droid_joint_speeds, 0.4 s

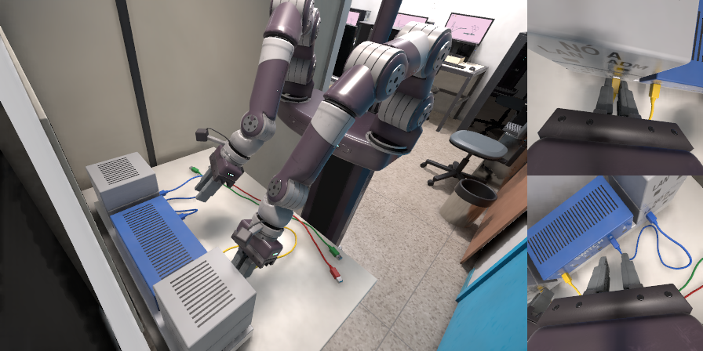R joints -30 35 26 87 107 -30 121, 538 -33 935, 53 -25 -81, -43 -90 0, 24. L joints -2 28 60 60 72 -1 110, 583 174 862, 53 0 -85, 1 -100 0, 13. Torso joints 731. Base. Camera 773 396 1377, -57 -54 -61, -74 66 11

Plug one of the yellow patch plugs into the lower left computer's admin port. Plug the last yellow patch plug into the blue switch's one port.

[0.00, 0.00, 0.00, 0.00, 0.00, 0.00, 0.00, 0.74, 0.00, 0.03, -0.04, 0.01, 0.00, 0.00, 0.00, 1.00, 0.000, -0.001, 0.000, 0.001]
